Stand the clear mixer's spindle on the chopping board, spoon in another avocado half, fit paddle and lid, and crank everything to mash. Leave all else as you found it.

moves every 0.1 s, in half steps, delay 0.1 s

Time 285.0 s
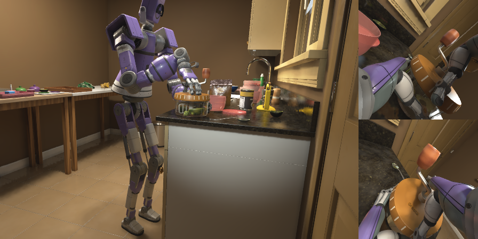C511 R515525527502600493528492404096t502465606i524631606m510636605r487631604e440513555 L517536529463519409408500538096t515535608i521374610m504375612r487378612e494520653

R505532499502532501500t521498501i496497502m494491506
R505532499502532501500t524498500i495497502m493490506
R505532499502530501500t526498500i495496502m492489506
R504532498502524501500t530498499i494496503m491488507r500499500
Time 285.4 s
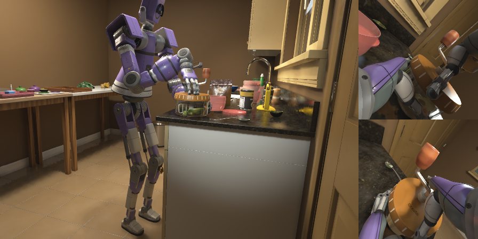C511 R516525527502600492514492401096t501465606i523631606m509636605r488631604e444513557 L517536529462519409408500539096t515534608i521374610m504375612r487378612e494520653

Rt533499499m493487507 Li500505503r500503502
Rt533499499m493486508
Rt532500499i496496503m493485508 Lr500504502
R505532499501512503500t527502499i497495503m493484508
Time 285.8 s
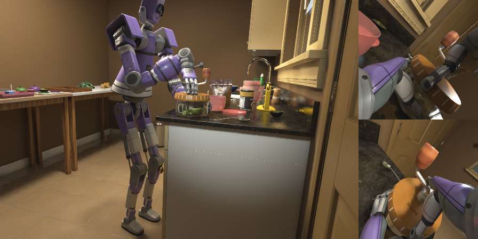C511 R516525527502600492511492401096t513462605i521631606m506635606r488630604e445513558 L517536530462519409408500539096t515534608i521374610m504374612r487377612e495520653

R504524498501504503500t524502499 Lr500505502
R502514497502496501500t523503499m494483508
R501502498502492501500m496483508
R500490500503490502500t509504500i501496501m498484507
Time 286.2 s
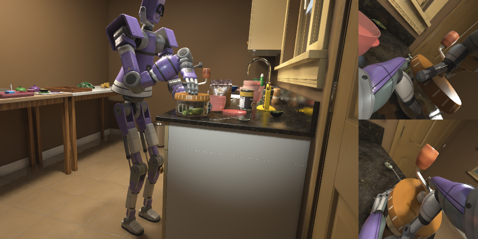C511 R516524527502600492517492402096t531462604i517629608m500632607r487630605e444513557 L518536529462519409408500539096t515535607i521374611m504375612r487378612e495520653

R498480499506490494500t501503501i502498501m499485506r501501500
R497472498512492484500t488499500i503503498m500491503 Li500503502m501500500r500502501
R498462496514492476500t482497499m500502499
R499456495514490471500t484497499m502511496
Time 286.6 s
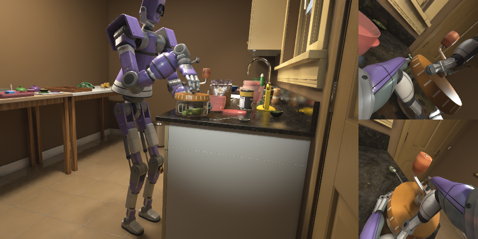C511 R516519527510599497524495403096t529466607i520627608m499617614r487631605e442513556 L518536529463519409408500538096t515536607i521374611m504375613r487379612e494520653

R501458491514488471500t490498499m502512495
R503458488515488470500m503509496
R505460484515488470500i500501500m503504498
R507460481514488471500m502502499e488498493
